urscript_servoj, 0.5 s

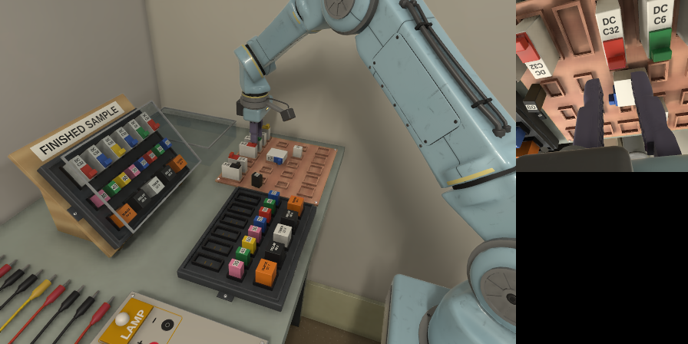R joints 37 48 1 79 -18 63 -54, 552 -360 929, -1 0 -100, 3 -100 0, 23. Torso joints 532. Base. Camera 265 350 1351, 30 -77 -57, -93 -37 1
servoj([0.6423, 0.8435, 0.0206, 1.3702, -0.3175, 1.0945, -0.9378])
rq_move(174)
set_torso([0.532])
set_base([0.000, 0.000, 0.0000])

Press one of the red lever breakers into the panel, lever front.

servoj([0.6309, 0.9031, 0.0221, 1.3131, -0.3115, 1.0813, -0.9236])
